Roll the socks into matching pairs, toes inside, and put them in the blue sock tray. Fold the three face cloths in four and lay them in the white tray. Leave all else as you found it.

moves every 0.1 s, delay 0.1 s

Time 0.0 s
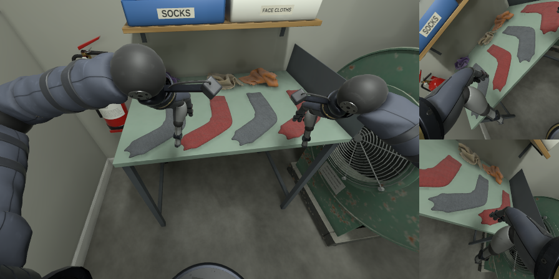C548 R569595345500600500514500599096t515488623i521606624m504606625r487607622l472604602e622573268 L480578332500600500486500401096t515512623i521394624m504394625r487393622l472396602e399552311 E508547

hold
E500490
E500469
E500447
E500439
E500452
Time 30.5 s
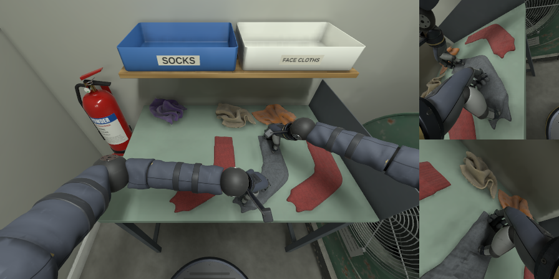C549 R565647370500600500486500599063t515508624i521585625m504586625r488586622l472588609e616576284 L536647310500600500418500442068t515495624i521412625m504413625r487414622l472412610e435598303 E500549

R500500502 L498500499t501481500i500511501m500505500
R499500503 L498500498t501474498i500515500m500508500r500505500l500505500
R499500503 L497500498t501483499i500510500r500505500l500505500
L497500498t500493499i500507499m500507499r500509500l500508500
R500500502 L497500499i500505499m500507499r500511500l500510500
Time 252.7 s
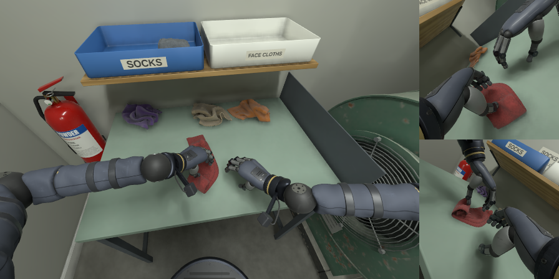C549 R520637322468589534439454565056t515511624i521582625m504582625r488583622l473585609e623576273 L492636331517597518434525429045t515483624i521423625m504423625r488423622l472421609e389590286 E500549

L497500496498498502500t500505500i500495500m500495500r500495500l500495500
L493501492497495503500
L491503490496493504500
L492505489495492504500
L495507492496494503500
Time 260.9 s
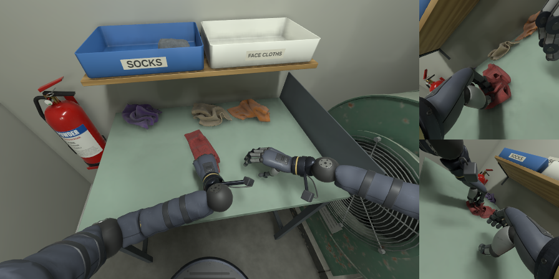C549 R541639336455587520420451535056t515511624i521582625m504582625r488583622l473585609e627582261 L496645338489590542524544413003t514462624i521445626m504443625r487449622l473448610e431626272 E500549

R505498516500492501500
R502499508
R500499503500498500500
hold
R499500500500500500500
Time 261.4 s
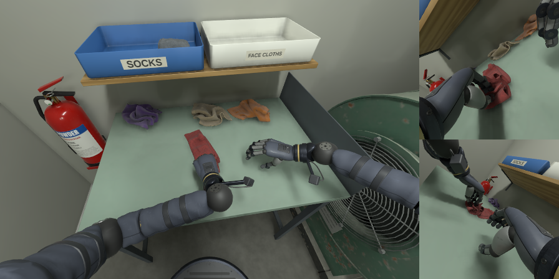C549 R542638340453587516418450528056t515511624i521582625m504582625r488583622l473585609e624584265 L496645338489590542524544413003t514462624i521445626m504443625r487449622l473448610e431626272 E500549

hold
hold
L499499501496500499500t502493498i499505498m500503499
R500501500 L499497501492499498500t503481493i499511496m500507498e502497506
L500494501488499497500t505469485i499517492m500510496
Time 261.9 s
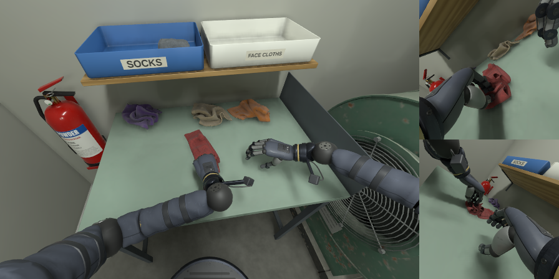C549 R542638340453587516418450528056t515511624i521582625m504582625r488583622l473585609e625584265 L496645338489592539525540412002t514461624i521445625m504444625r487449622l473448610e431625273 E500549

L500492502485499496500t506467482i499519491m500510495r500501500
L500491501483500495500t506467482i498520491m500510495r500502500l500501500
L499491501483500495500
L499491502484499495500m501510495l500502500
L499491502484499495500t508467482i500521490m502511495
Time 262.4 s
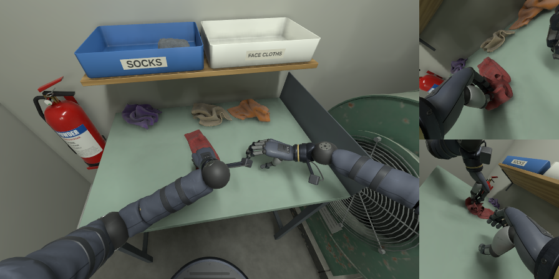C549 R542638340453587516418450528056t515511624i521582625m504582625r488583622l473585609e625584265 L496641338498600509529509405000t512458623i519446625m503446625r487451622l473449610e436624277 E500549

L500491502483500495500r500501500
L499491503483500496500e509491514
L499491503483500496500e505487518
L499490504484500495500e501485520
L499491504484500495500e499484519
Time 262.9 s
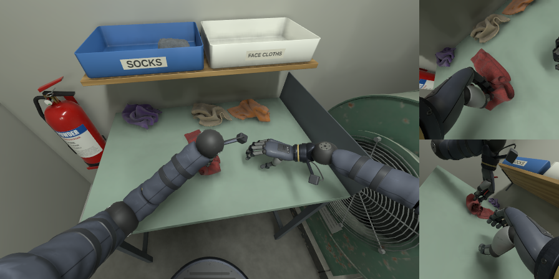C549 R542638340453587516418450528056t515511624i521582625m504582625r488583622l473585609e624584265 L496637338506598481528480406000t513458623i520446625m504446625r487452622l473450610e439618285 E500549

L498492504484500495500e499484518
L498494503483500495500e499485516
L499496503483500495500e497484517
L499498502483500495500e496483516
L499499502484500495500e496485514
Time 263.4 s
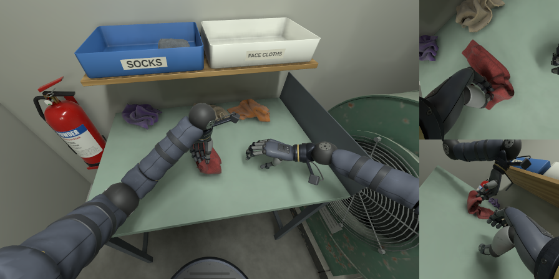C549 R542638340453587516418450528056t515511624i521582625m504582625r488583622l473585609e624584264 L496633338515585449524447419000t513458623i520446625m505445625r487452622l473450610e438610294 E500549

L499500502484500495500e499486512
L499501502483500495500e501487511
L499501502483500495500e502487510
L499501502484500495500e502487510
L500501502488500496500
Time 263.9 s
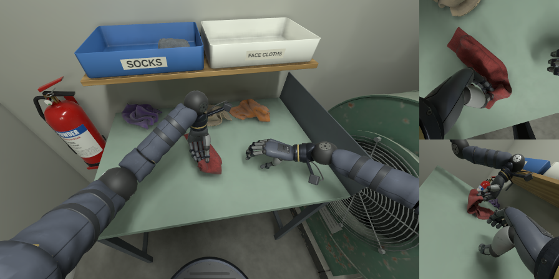C549 R542638340453587516418450528056t515511624i521582625m504582625r488583622l473585609e624584264 L496633339521566428519425437000t513458623i520446625m505445625r487452622l473450610e438603300 E500549

L500501501492500497500
hold
hold
L500500500500500500500
hold
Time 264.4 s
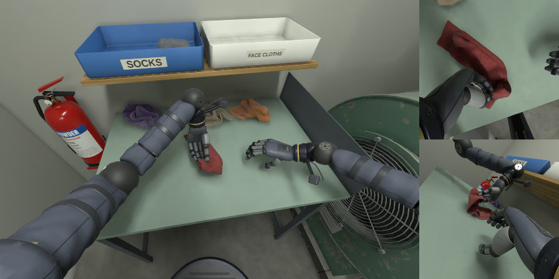C549 R542638340453587516418450528056t515511624i521582625m504582625r488583622l473585609e624584265 L496633339524558422516418445000t513458623i520446625m505445625r487452622l473450610e440601301 E500549

hold
L500503498501500500500e494499500
L501507496503500501500e491500499
L500510496504500502500e491502498
L501512497505500502500e491504497
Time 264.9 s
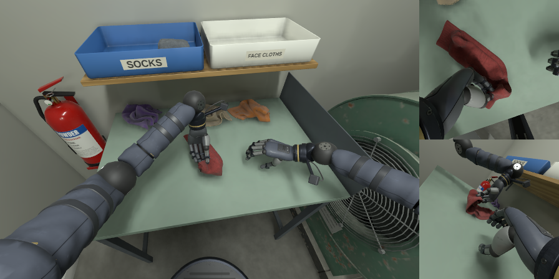C549 R542639340453587516418450528056t515511624i521582625m504582625r488583622l473585609e625584265 L496636338522562424518421441000t513458623i520446625m505445625r487452622l473450610e437601300 E500549

L500513500507499502500e491503497
L499513503508498502500e490501498
L498511505509499502500e489498500
L497510507509499503500e488495503
L496508510508498503500e488491505
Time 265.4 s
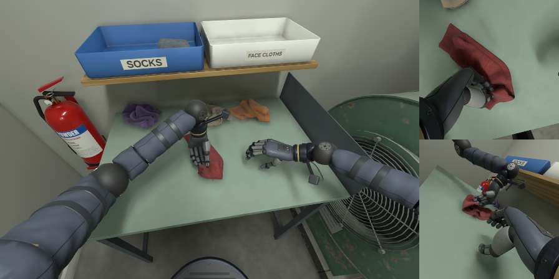C549 R542638340453587516418450528056t515511624i521582625m504582625r488583622l473585609e625584265 L495642340521572434522431431000t513458623i520446625m505445625r487452622l473450610e432601300 E500549

L496506511508498502500e490490505
L497504509506499502500e492491504
L498503506504499501500e495493503
hold
L499500501501500500500
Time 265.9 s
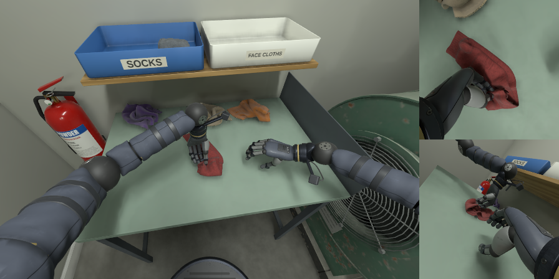C549 R542639340453587516418450528056t515511624i521582625m504582625r488583622l473585609e624584265 L494644344520578441525438426000t513458623i520446625m505445625r487452622l473450610e428597302 E500549

hold
hold
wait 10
L498498502507500503500t507468482
L496497504515500505500t506477489i500514494m500505497r500495501l498495501
L497497503518500506500t503501498i500495499m499491499r500486501l497484501
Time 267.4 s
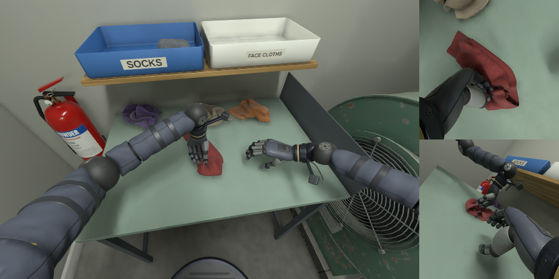C549 R542639340453587516418450528056t515511624i521582625m504582625r488583622l473585609e624584264 L493644345518583447527444421000t513458623i520446625m505445625r487452622l473450610e426597301 E500549

L498498501518500506500t502523502i500481500m499479500r499476500l499473500
L500499501518500506500t502529502i499476500r500477499
L500500501518500506500t501528502i500479500m500484500r501486499
L500500500516500505500t500512500i500491500r501490499l502493499
L500500500514500505500t500502500m500497500
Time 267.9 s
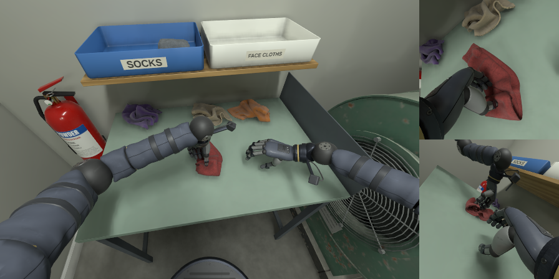C549 R542639340453587516418450528056t515511624i521582625m504582625r488583622l473585609e624584264 L492644347507598480531479407050t515486625i521421625m504422625r488425622l471422610e423599300 E500549

L499500502510500504500
L499500503506500502500i500501500r500499500
L499500503503500501500
L499500503502500501500
L499500503502500500500
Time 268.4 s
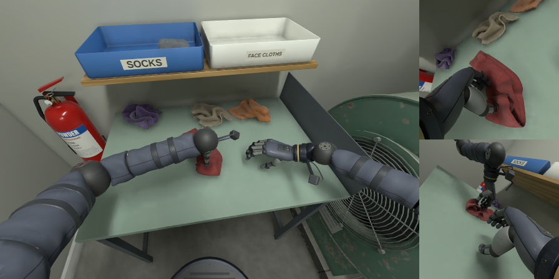C549 R542639340453587516418450528056t515511624i521582625m504582625r488583622l473585609e624584264 L492644349503600491532491406049t515485625i521422625m504421625r488421621l473419609e423599300 E500549

L499500503502500500500
L498501503502500501500
L498501503502500501500e499497502
L499500502
L499500501501500500500
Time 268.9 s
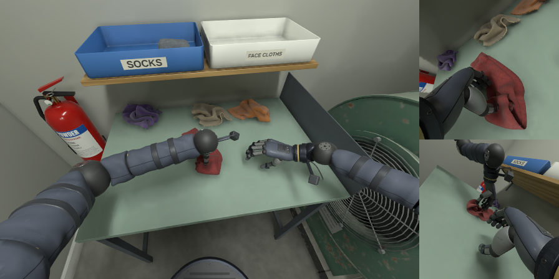C549 R542639340453587516418450528056t515511624i521582625m504582625r488583622l473585609e624584265 L491644351502600495532495405049t515485625i521422625m504421625r488421622l473419609e422598300 E500549

L500500501
hold
L500500500t500499499
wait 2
L500498500501500500500
L500495499502500501500
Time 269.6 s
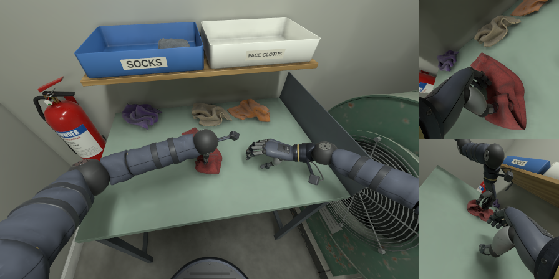C549 R542639340453587516418450528056t515511624i521582625m504582625r488583622l473585609e625584265 L491644351502600496532495405048t515485624i521422625m504421625r488421622l473419609e422598300 E500549

L500492499503500501500
L500490499503500501500t500500501
L500490498504500501500
L501490497504500502500
L501490496505501502500
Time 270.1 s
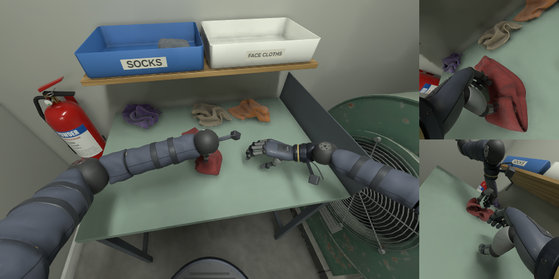C549 R542639340453587516418450528056t515511624i521582625m504582625r488583622l473585609e625584265 L491639350499600502532502405048t515485625i521422625m504421625r488421622l473419609e422597301 E500549

L502490496505501501500
L502493496504501501500
L501495497
L501497499501500501500
L500499500
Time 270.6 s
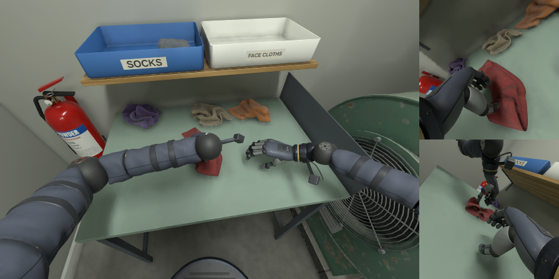C549 R542639340453587516418450528056t515511624i521582625m504582625r488583622l473585609e624584265 L492636349498600508530509405048t515485625i521422625m504421625r488421622l473419609e422596301 E500549

L500500500
hold
L500499499t500499500r500502500l500502500
L503497495501503500500t500494499i500503500m500501500
L507495491502506500500t500498500i500502500m500502500
L510494486503508500500t500495499i500503500e498496502
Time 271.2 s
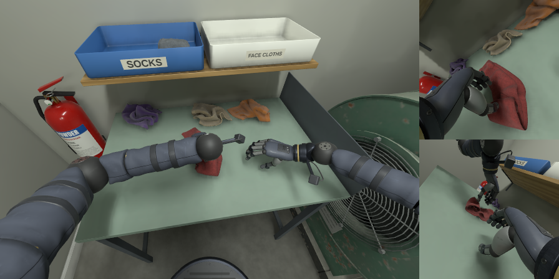C549 R542639340453587516418450528056t515511624i521582625m504582625r488583622l473585609e624584264 L493635347498600509528510404045t515482624i521423625m504422625r488423622l473421609e422596301 E500549

L511495482503510501500t500502500i500501500
L509497480503511501500i500499500
L507499479504512501500i500499500
L503503478505514500500
L501508477506515500500
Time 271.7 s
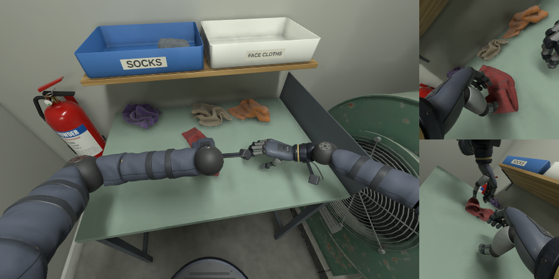C549 R542638340453587516418450528056t515511624i521582625m504582625r488583622l473585609e624584264 L497633338499599517508517402044t515483624i521424625m504423625r488423622l473421609e418596300 E500549

L499512482505513500500
L499515489505510500500
L499519495504505500500
L500521498e497506495
L500518500501500499500e500504497
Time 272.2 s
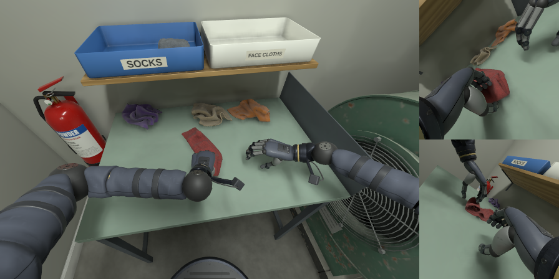C549 R542638340453587516418450528056t515511624i521582625m504582625r488583622l473585609e625584265 L497641332502597525491525404045t515483624i521424625m504423625r488423622l473421609e413599296 E500549

L500514500501500499500
L500508500501500500500
hold
hold
hold
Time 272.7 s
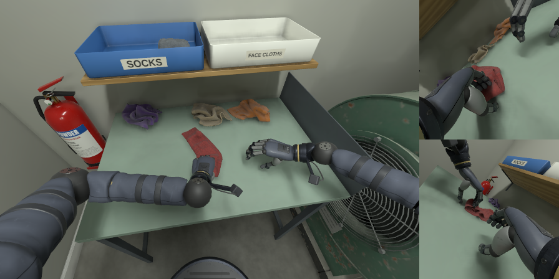C549 R542638340453587516418450528056t515511624i521582625m504582625r488583622l473585609e625584265 L497646332502596526491527404044t515483624i521424625m504423625r488423622l473421609e413600295 E500549

L500501502501500500500t500495500i500505500m500505500r500505500l500504500
L500502503503500500500
L500502503i500505500m500505500r500505500l500504500
L500502503t500496500i500505500m500505500r500505500l500504500
L500502504501500499500i500505500m500505500r500505500l500504500
L500502503502500499500t500497500i500505500m500505500r500505500l500505500
